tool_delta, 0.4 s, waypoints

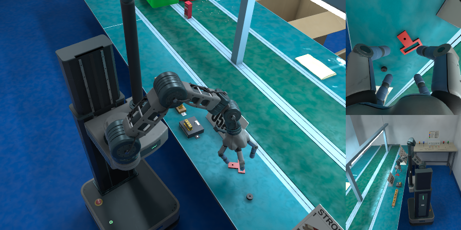R 294 1088 782, 26 95 -15, 96 -25 9, 87, tips 0 -53 157, 53 0 157, 0 53 158, -53 0 157. Base. Camera 1935, 0 72 69, 100 0 0

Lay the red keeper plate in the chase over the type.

R529493542525514517500i501500500m500500499r499500500
